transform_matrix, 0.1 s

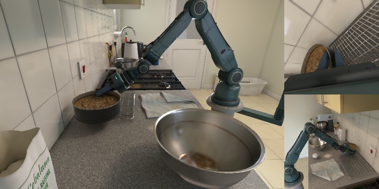R 510 -370 93, 67 -52 -53, -74 -41 -54, 19. Camera 878 226 376, -67 -63 -39, -69 73 0
matrix: -0.063 -0.738 0.672 0.510 -0.749 -0.410 -0.521 -0.370 0.660 -0.536 -0.527 0.093; gripper: 0.019

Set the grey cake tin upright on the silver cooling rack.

matrix: -0.140 -0.761 0.633 0.462 -0.754 -0.333 -0.567 -0.398 0.642 -0.557 -0.527 0.095; gripper: 0.000
